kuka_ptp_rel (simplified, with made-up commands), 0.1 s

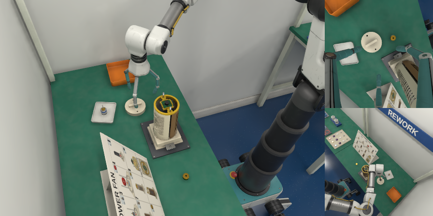R joints 63 55 -84 102 71 -77 -74, 551 -314 137, 1 0 -100, -53 85 -1, 114, tips 0 -63 199, 55 32 200, -55 31 200. Torso joints 534. Base. Camera 701 428 979, -20 -60 -78, -96 29 3

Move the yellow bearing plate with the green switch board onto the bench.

PTP_REL {A1 1.80, A2 0.18, A3 0.16, A4 2.41, A5 1.23, A6 -1.87, A7 1.93}
GRIP(114.1)
